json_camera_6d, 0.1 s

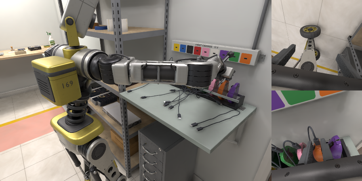R 499 -71 889, 66 28 70, 62 33 -72, 23. L -430 376 1299, 12 99 6, 80 -13 58, 110. Base. Camera 1408, -3 -90 -43
{"right": {"position": [0.499, -0.071, 0.889], "rotation": [0.427, -0.903, -0.044, 0.617, 0.327, -0.716], "gripper": 0.023}, "left": {"position": [-0.430, 0.376, 1.299], "rotation": [-0.582, 0.024, 0.813, 0.804, -0.133, 0.579], "gripper": 0.110}, "base": [0.000, 0.000, 0.000]}

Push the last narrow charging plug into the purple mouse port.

{"right": {"position": [0.490, -0.074, 0.880], "rotation": [0.428, -0.903, -0.043, 0.617, 0.327, -0.716], "gripper": 0.023}, "left": {"position": [-0.430, 0.376, 1.299], "rotation": [-0.582, 0.024, 0.813, 0.804, -0.133, 0.579], "gripper": 0.110}, "base": [0.000, 0.000, 0.000]}
